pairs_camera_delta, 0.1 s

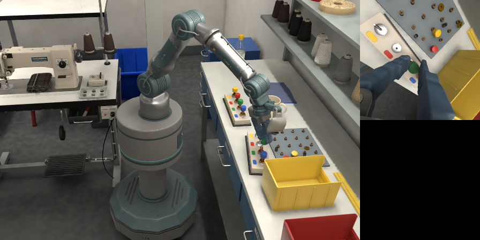R 358 79 1512, 28 83 49, 53 29 -80, 24. Camera 1025, 0 -83 -56

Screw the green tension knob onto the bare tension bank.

position x=-6 y=+2 z=+0 rotation rx=+0.1 ry=-0.1 rz=+0.2 grip=-8
